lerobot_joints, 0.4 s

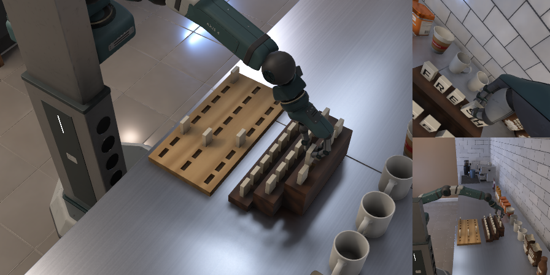R joints 95 60 46 37 -6, 0 -774 1029, -6 1 -100, -1 -100 -1, 7, tips 16 35 124, 24 56 126, 7 57 125. Torso joints 685. Base. Camera -839 -1092 2099, 52 39 -76, 58 -81 -2
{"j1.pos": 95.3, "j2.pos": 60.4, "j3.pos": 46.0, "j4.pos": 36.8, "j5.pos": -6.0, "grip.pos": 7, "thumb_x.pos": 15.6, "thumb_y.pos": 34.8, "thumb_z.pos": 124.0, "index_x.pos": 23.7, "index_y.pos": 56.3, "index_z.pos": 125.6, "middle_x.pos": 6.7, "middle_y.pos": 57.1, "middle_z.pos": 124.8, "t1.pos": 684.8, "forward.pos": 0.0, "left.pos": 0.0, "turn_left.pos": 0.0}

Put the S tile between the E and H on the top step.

{"j1.pos": 95.3, "j2.pos": 62.6, "j3.pos": 44.2, "j4.pos": 35.7, "j5.pos": -6.0, "grip.pos": 0, "thumb_x.pos": 17.2, "thumb_y.pos": 49.9, "thumb_z.pos": 118.9, "index_x.pos": 22.2, "index_y.pos": 47.1, "index_z.pos": 122.4, "middle_x.pos": 5.8, "middle_y.pos": 50.7, "middle_z.pos": 121.9, "t1.pos": 684.9, "forward.pos": 0.2, "left.pos": 0.0, "turn_left.pos": 0.0}
